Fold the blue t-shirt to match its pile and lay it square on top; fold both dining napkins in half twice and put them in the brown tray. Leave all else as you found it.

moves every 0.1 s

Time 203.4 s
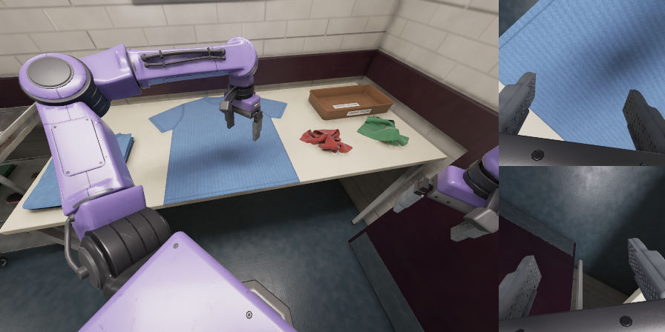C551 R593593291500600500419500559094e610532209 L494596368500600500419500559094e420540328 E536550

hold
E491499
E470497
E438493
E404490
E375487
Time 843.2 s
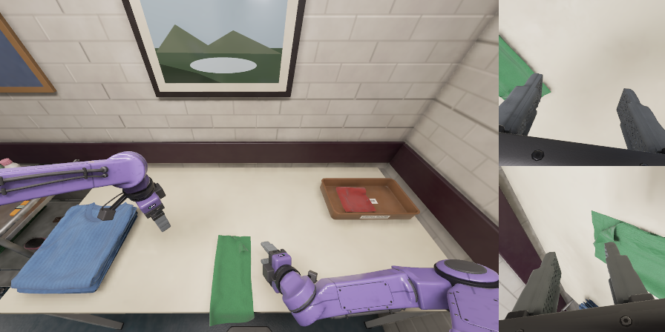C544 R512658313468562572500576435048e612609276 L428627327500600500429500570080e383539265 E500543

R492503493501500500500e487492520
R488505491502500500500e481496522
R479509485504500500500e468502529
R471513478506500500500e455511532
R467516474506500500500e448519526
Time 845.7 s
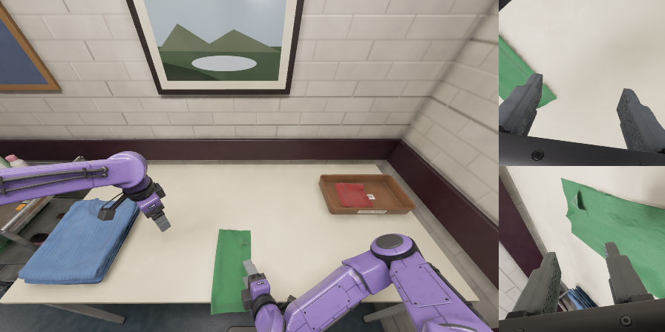C544 R497665302468555578501582443048e589614292 L428627327500600500429500570080e383539264 E500543

hold
R500500496
R497501484502500500500e491510498
R494503470504500500500e480519495
R491507460506500500500e472526493
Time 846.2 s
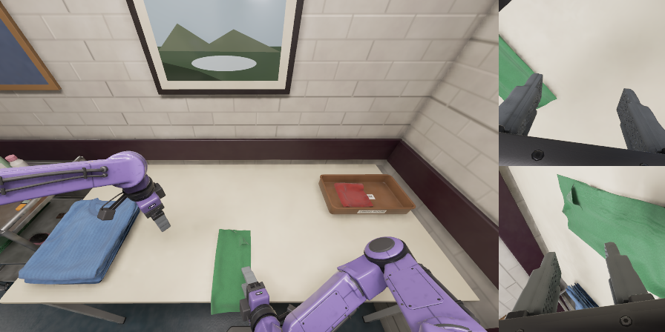C544 R496666295468552579501584445048e586617292 L428627327500600500429500570080e382539264 E500543

R490511457507500500500e469528489
R490515458507500500500e468528486
R491518461507500500500e469528483
R492524465508500500500e469526482
R493529469510500500500e470524480
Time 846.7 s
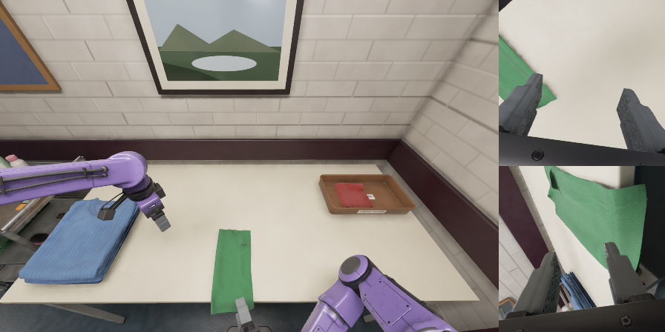C544 R491674277468542585500590456048e571629285 L428627327500600500429500570080e383539265 E500543

R494533476511500500500e470520481
R495537483511500500500e472517481
R496540493512500500500e473513483
R497539499512500500500e475511483
R498527502508500500500
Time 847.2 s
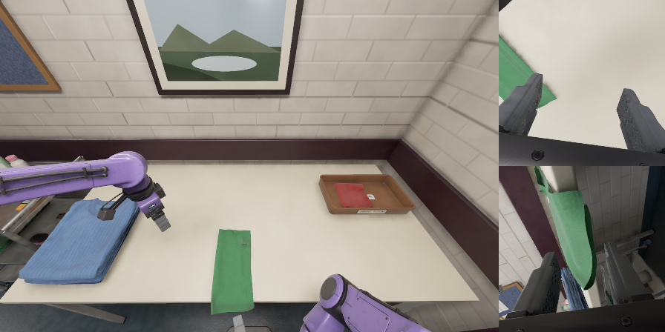C544 R489691272469524592500597475048e558638276 L428627327500600500429500570080e383539265 E500543

hold
hold
R501500500500499500500
hold
R500500500
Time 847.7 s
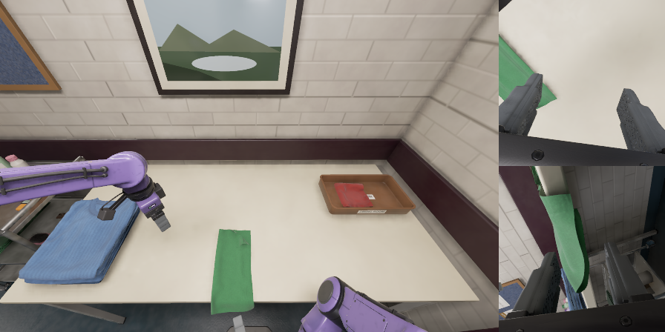C544 R489693272468522592500597476048e556638275 L428627327500600500429500570080e383539265 E500543

R499500502
R494499510e492494508
R490498521e484487516
R488498528e479481521
R488498529e479480521
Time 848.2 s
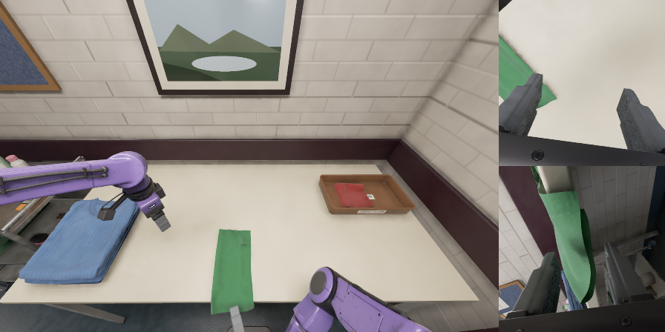C544 R486693278468522592500597476048e551634280 L428627327500600500429500570080e383539265 E500543

R491494521e485484516
R495490509e492489511
R498483496e498494506
R499479488e502499502
R500484489
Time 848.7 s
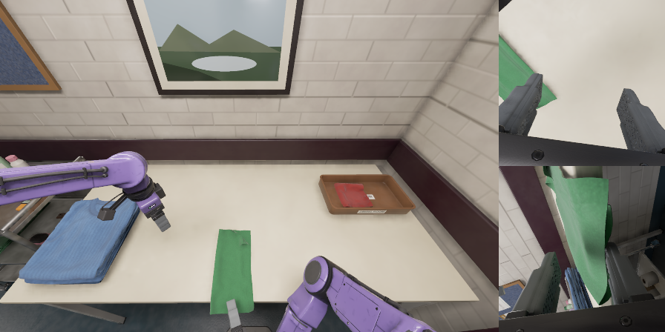C544 R484686281468523592500597476048e548629285 L428627327500600500429500570080e383539265 E500543

hold
hold
R500500500
hold
R500500500500500500460
R500501499500500500460
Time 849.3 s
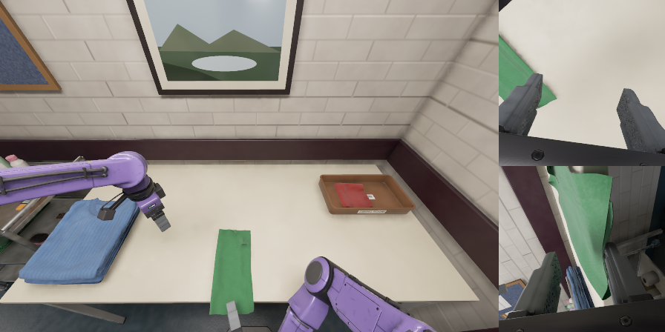C544 R484685280468523592500597476032e549630285 L428627327500600500429500570080e383539265 E500543

R500502499500500500460
R500503499500500500483
R500503500
R500503500
R500503499
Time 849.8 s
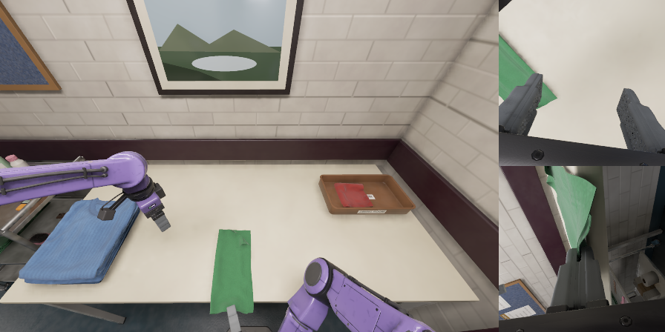C544 R484687280468523592500597476002e548630284 L428627327500600500429500570080e383539265 E500543

hold
hold
hold
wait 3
R500487503493500500500
R500475506486501500500
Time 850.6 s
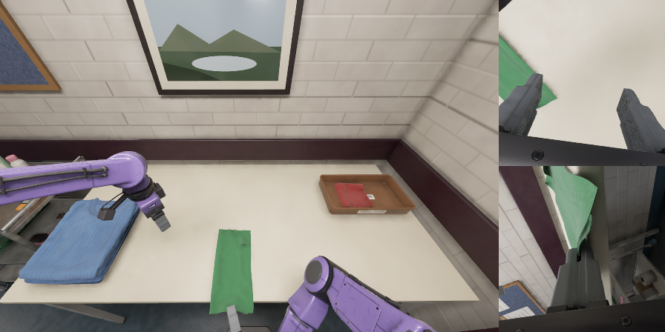C544 R484685280468527591500596471002e548630285 L428627327500600500429500570080e383539265 E500543

R501466511483501500500
R501466514484500500500
R501468518485500500500
R501470522486500500500
R502474527488500499500
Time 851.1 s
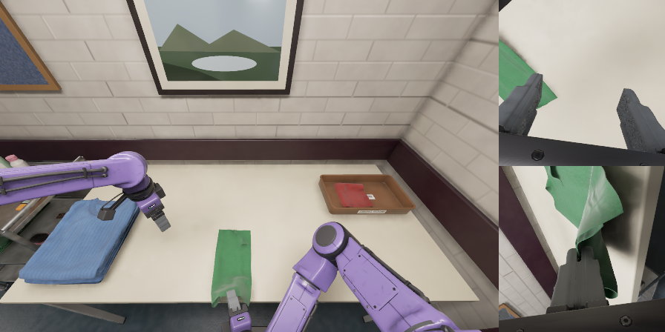C544 R484670288468549581500585448002e554612299 L428627327500600500429500570080e383539265 E500543

R501477530489500500500
R501482533491500500500
R501485536493500500500
R501487537494500500500e517459510
R501486537493500500500e520460507
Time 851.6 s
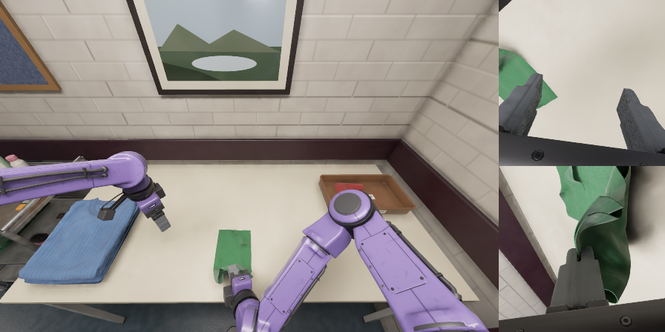C544 R485662304468559574501578437002e560590308 L428627327500600500429500570080e383539265 E500543

R502483534490501500500e522460504
R502479532488500499500e525460502
R502475528487500500500
R502473526487500500500
R503472524487500500500
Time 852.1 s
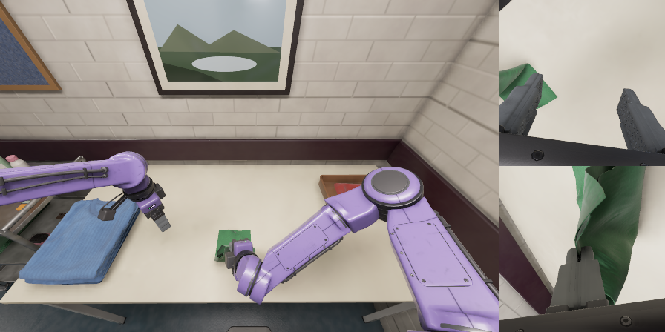C544 R486652318469572561501565424002e571572308 L428627327500600500429500570080e383539265 E500543

R503470523487500500500
R503469523487500500500
R504470523487500500500e521477490
R504470522486500500500
R505470522486500500500
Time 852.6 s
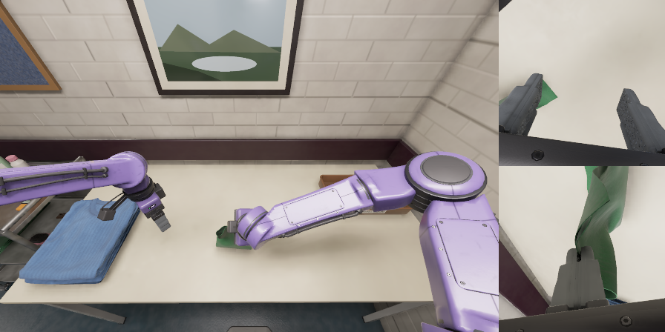C544 R487638328469584545501547412002e581559304 L428627327500600500429500570080e383539265 E500543

R505469522486500500500
R506469521486500500500e511490493
R507468520486500500500e510494494
R508467518486500500500e508497496
R510466516486500500500e506496496
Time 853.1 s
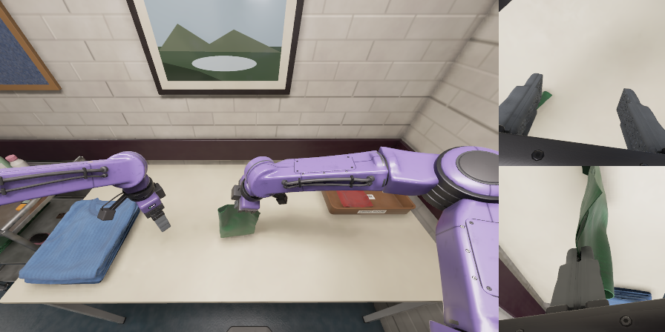C544 R491623338469592525500527404002e586554300 L428627327500600500429500570080e383539265 E500543

R511466513486499500500e504497497
R513466511488499500500e506497496
R515465509489500501500e506496496
R519466508491500501500e508495495
R521467507491500502500e510495494
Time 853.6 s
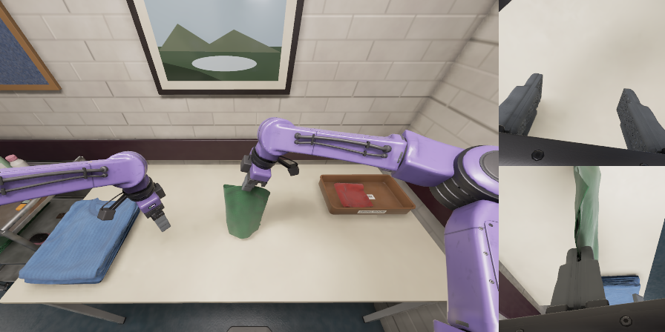C544 R498607343467594508501509400002e589552299 L428627327500600500429500570080e383539265 E500543

R523468505492500502500e510495493
R523470503492500501500e509495493
R516479501
R507490500497500500500
hold
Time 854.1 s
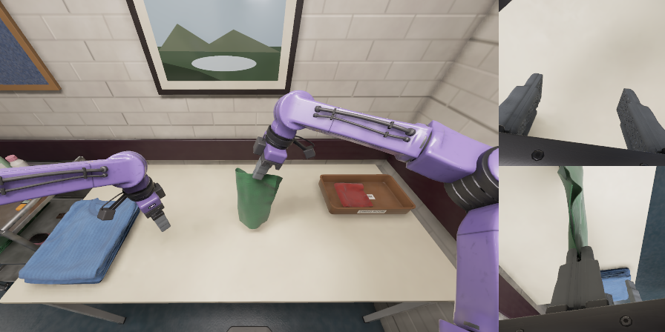C544 R505597344466594500501500400002e592550296 L428627327500600500429500570080e382539265 E500543

hold
hold
hold
hold
hold
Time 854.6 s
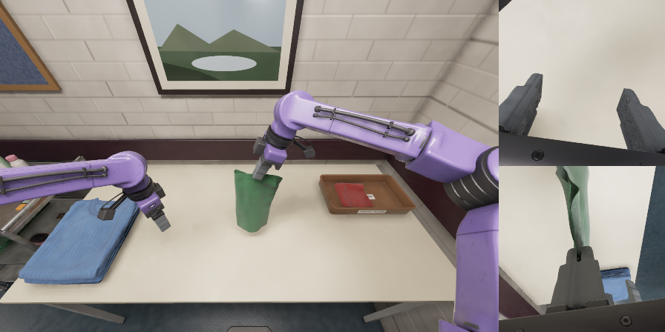C544 R505597344466594500501500400002e592550296 L428627327500600500429500570080e383539265 E500543

R500500500
hold
hold
hold
hold
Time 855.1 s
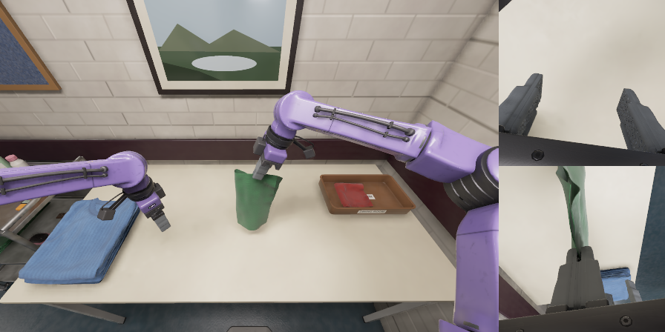C544 R505597344466594500501500400002e592550296 L428627327500600500429500570080e383539265 E500543

hold
hold
hold
hold
hold
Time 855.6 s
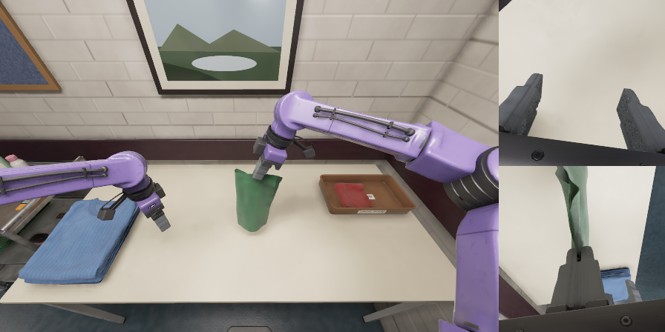C544 R505597344466594500501500400002e592550296 L428627327500600500429500570080e383539265 E500543

hold
hold
hold
hold
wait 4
B506500500
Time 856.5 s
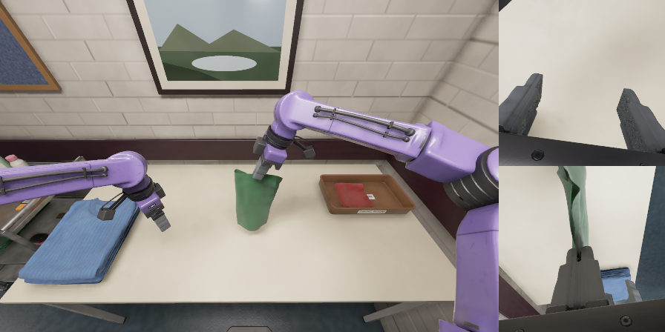C544 R505597344466594500501500400002e592550296 L428627327500600500429500570080e383539265 E500543

B518500499
B532500499
B544500499
B554500499
B560500498
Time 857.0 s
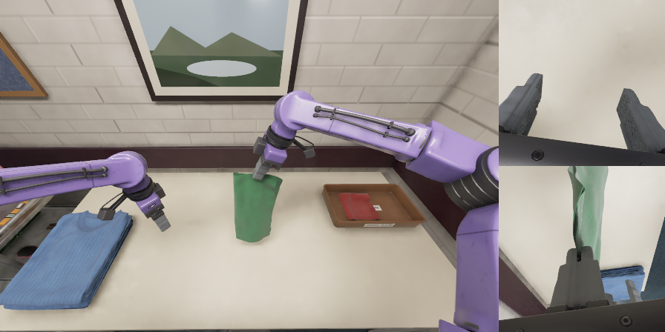C544 R505597344466594500501500400002e592550293 L428627327500600500429500570080e383539261 E500543

B564500498
B564500498
B561500498
B554500498
B545500498
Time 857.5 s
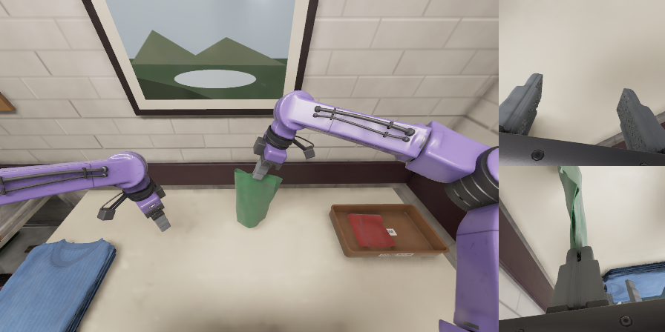C544 R505597344466594499501500400002e592550292 L428627326500600500429500570080e383538261 E500543

B533500499
B519500499
hold
hold
hold
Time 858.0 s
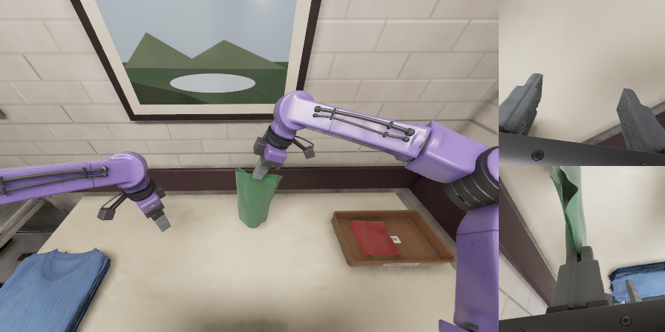C544 R505597344466594500501500400002e592550297 L428627327500600500429500570080e383539265 E500543

hold
hold
hold
E494500
E474502
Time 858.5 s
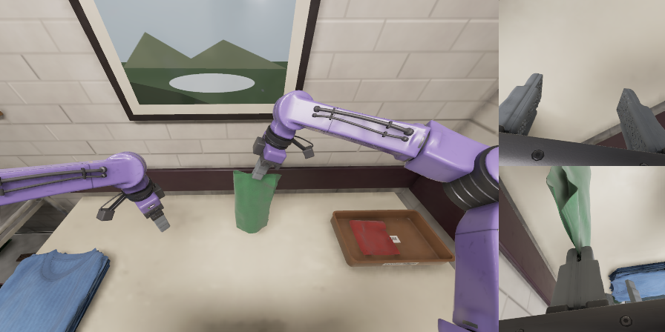C544 R504597344466594499502500400002e592550297 L427627326500600500428500569080e382539263 E499543

E442504
E408506
E384508
E376508
E386507
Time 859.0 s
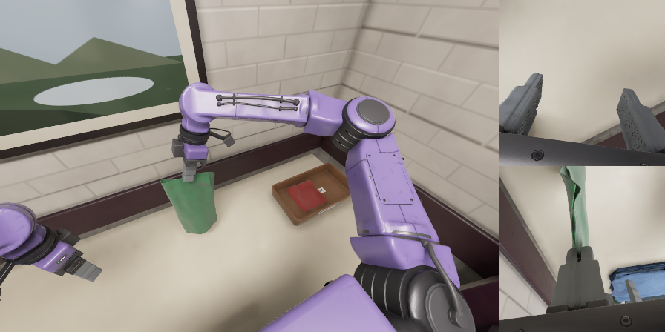C546 R449596332470594483550500413002e549549334 L390626280500600500403500526080e381538203 E471545

E414505
hold
hold
hold
hold
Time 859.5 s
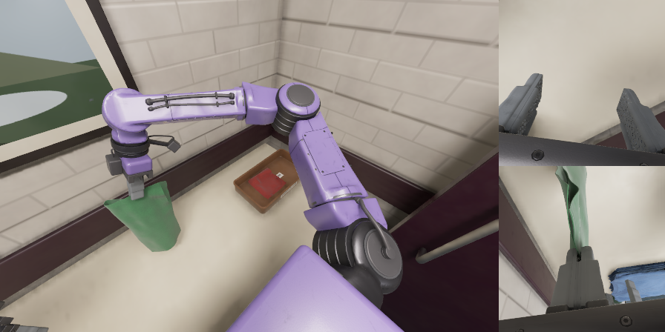C546 R427596318475594477569500427002e524549343 L382626254500600500400500503080e391538177 E457546

hold
hold
hold
hold
hold
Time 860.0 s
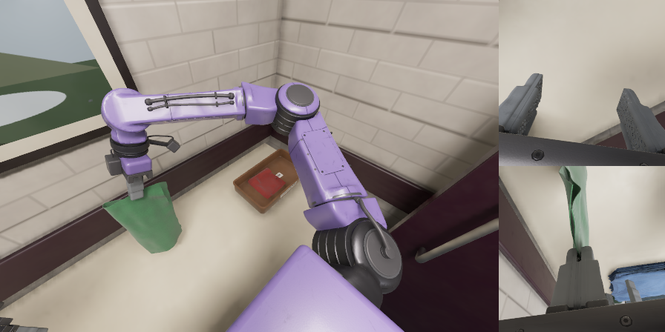C546 R427596318475594477569500427002e523549343 L382626253500600500400500503080e391538177 E457546

hold
hold
hold
hold
hold
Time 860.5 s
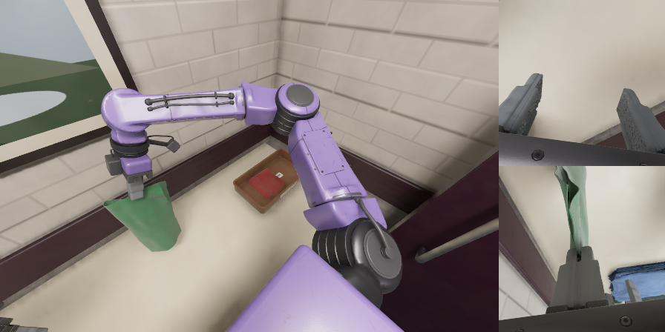C546 R427596318475594477569500427002e523549343 L382626253500600500400500503080e391538177 E457546

hold
hold
hold
hold
hold
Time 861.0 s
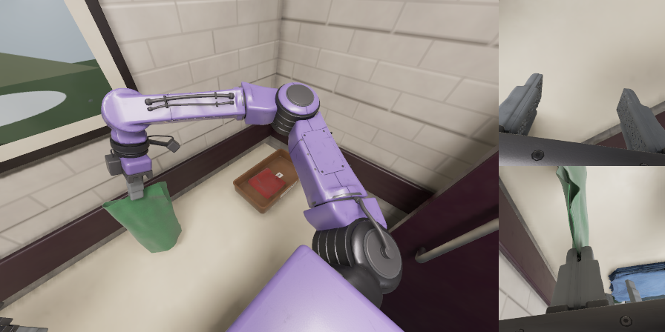C546 R427596318475594477569500427002e523549343 L382626253500600500400500503080e391538177 E457546

hold
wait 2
R507500504500506500500
R514500507500513500500
R519500510500518500500
R520499511500518500500
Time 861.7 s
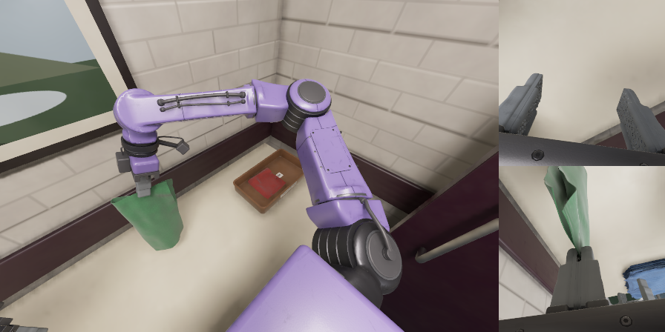C546 R431596321472594481556500417002e529548343 L382626253500600500400500503080e391538177 E457546

R520500511500518500500
R519500512500518500500
R518500512500518500500e523498501
R519500512500518499500e522499500
R519500512500518499500
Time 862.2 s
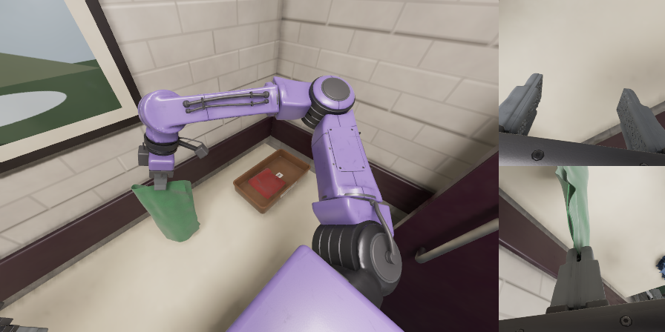C546 R440596326467594490530500405002e540546344 L382626253500600500400500503080e391538177 E457546

R519500512500518500500
R519500513500518500500
R519500512500518500500
R520500513500518499500
R520500514500518499500
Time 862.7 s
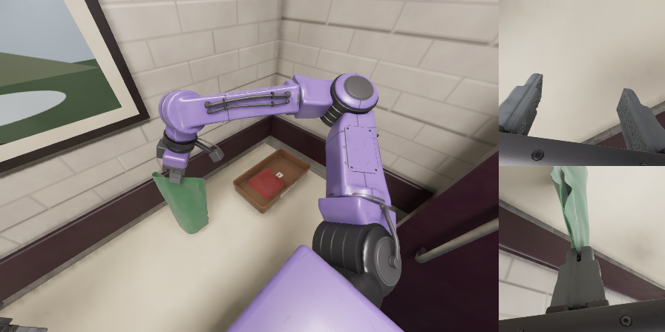C546 R449596332466594500501500400002e550545342 L382626253500600500400500503080e391538177 E457546

R520500514500518500500
R519500514500518500500e519503498
R519500514500518500500
R519499515500518499500
R520500515500518499500
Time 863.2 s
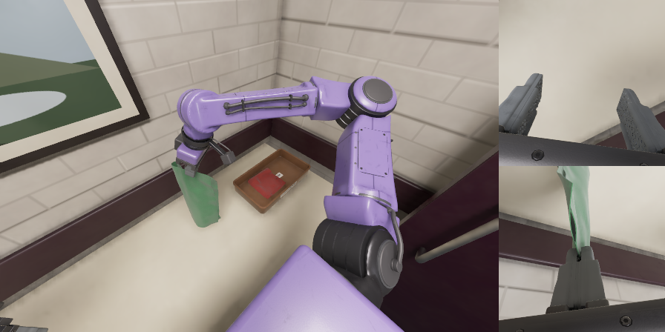C546 R458596339467594509472500404002e559546341 L382626253500600500400500503080e391538177 E457546

R520500515500518500500
R520500515500518500500
R520499515500518500500
R520499516500518499500
R520500516500518499500
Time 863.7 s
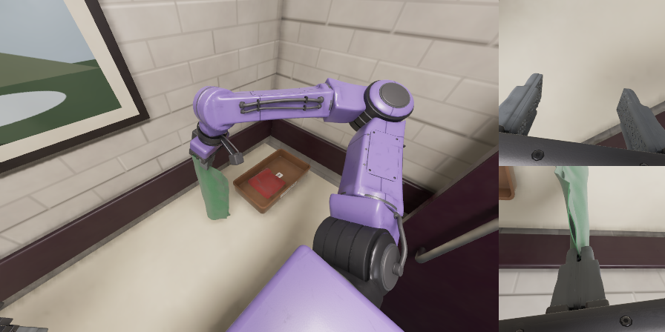C546 R467596346471594518446500416002e567547339 L382626253500600500400500503080e391538177 E457546

R520500516500518499500e512507498
R520500516500518500500
R521500516500518500500
R521500517501518500500
R522500517501518500500
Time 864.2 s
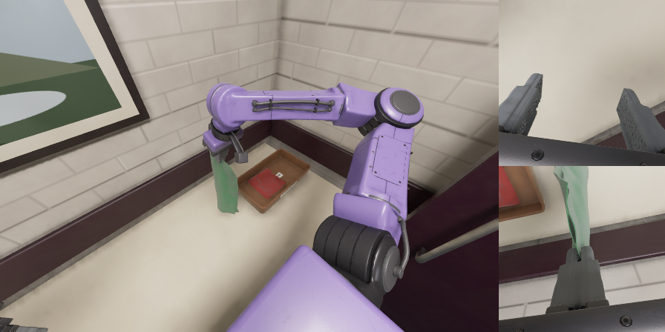C546 R477596354477594526424500435002e573550337 L382626253500600500400500503080e391538177 E457546

R522500516500518499500
R522500516500519499500
R522499517500519499500
R523500517500518500500
R523500517500518500500
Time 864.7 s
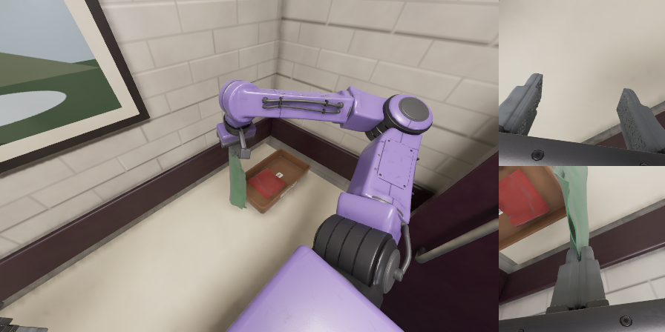C546 R487596361486594531409500460002e578552336 L382626253500600500400500503080e391538177 E457546

R523500516500518500500e509513499
R523500517500518499500e507515501
R524500517500518499500
R524500517500518499500
R524500517501518500500
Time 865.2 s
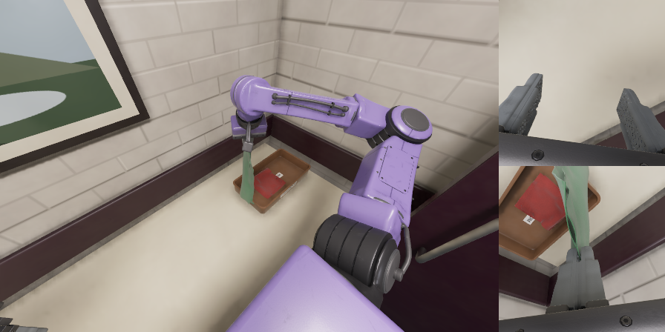C546 R498596369496594533401500488002e582558335 L382626253500600500400500503080e391538177 E457546

R524499517501518500500e507513499
R525500517500518500500
R526500518500519500500
R527500519500519499500
R527500519500518499500
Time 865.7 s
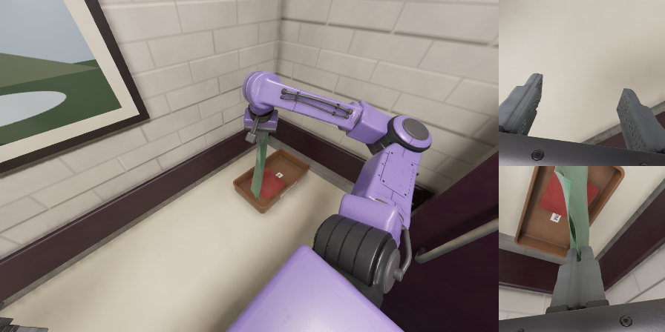C546 R509596377505594534401500514002e585564334 L382626253500600500400500503080e391538177 E457546

R528500519500518499500
R529500519500518500500
R530500521501518500500
R531499522501518500500
R534500524500518499500
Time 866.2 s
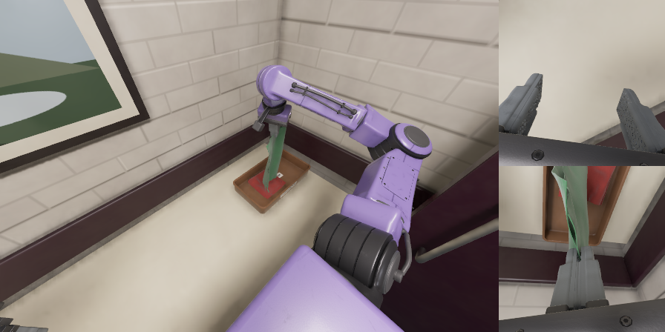C546 R524596387515594531410500545002e587568333 L382626253500600500400500503080e391538177 E457546

R536500525500518499500
R537500526500517499500
R538499526501517500500
R538499526501516500500
R536500525501515500500
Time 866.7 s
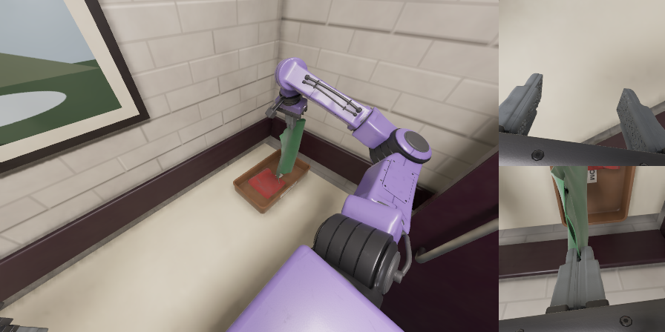C546 R541596399522594525426500567002e588571332 L382626253500600500400500503080e391538177 E457546

R524500517500510499500
R511500508
hold
hold
hold
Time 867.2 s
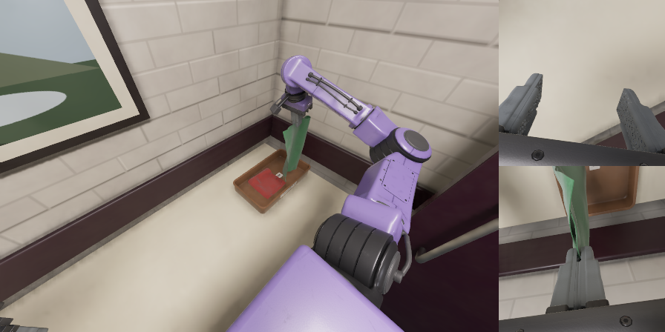C546 R546596403525594524430500572002e588571333 L382626253500600500400500503080e391538177 E457546

hold
hold
hold
hold
hold
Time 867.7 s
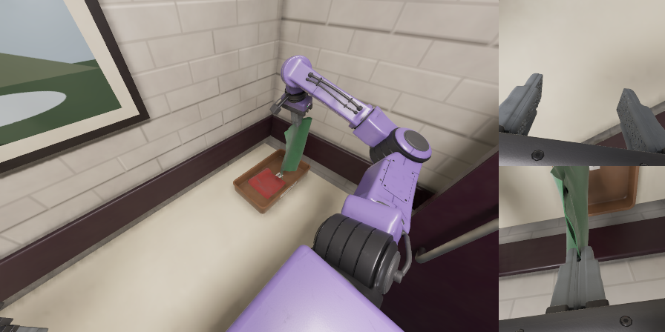C546 R546596403525594524430500572002e588571332 L382626253500600500400500503080e391538177 E457546

hold
hold
hold
hold
hold
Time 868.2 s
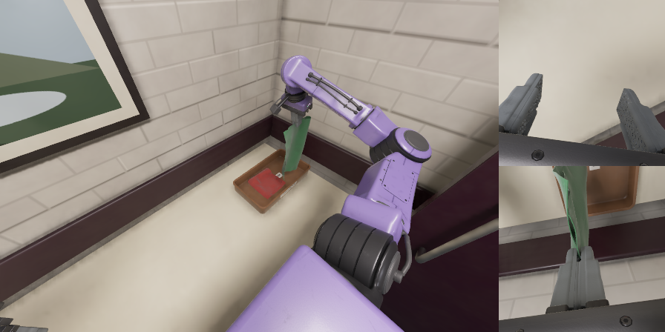C546 R546596403525594524430500572002e588571332 L382626253500600500400500503080e391538177 E457546

hold
hold
hold
hold
hold
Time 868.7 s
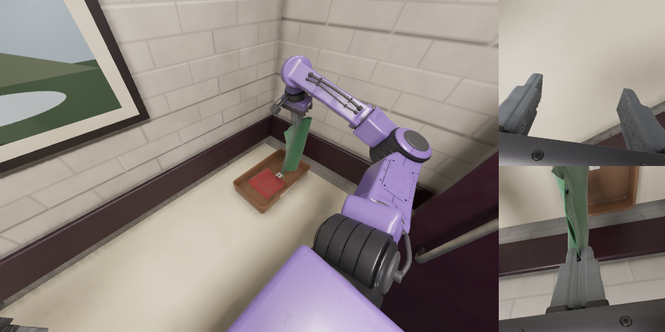C546 R546596403525594524430500572002e588571332 L382626253500600500400500503080e391538177 E457546

hold
hold
hold
hold
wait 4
R506500504
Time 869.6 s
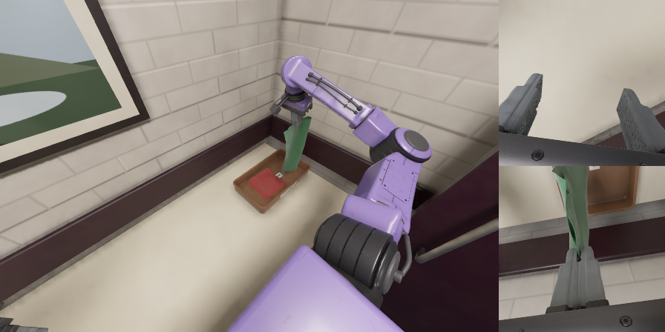C546 R546596403525594524430500572002e588571332 L382626253500600500400500503080e391538177 E457546

R512500509
R516501513
R516502514
R516503513
R515503513
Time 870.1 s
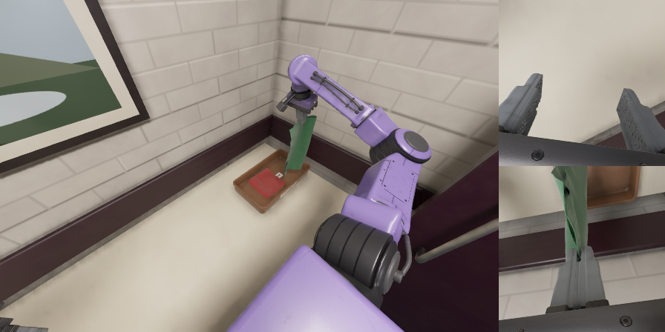C546 R552597408525594523430500572002e588571332 L382626253500600500400500503080e391538177 E457546

R515505512
R515506512501500500500
R514510511
R512513510
R510516508
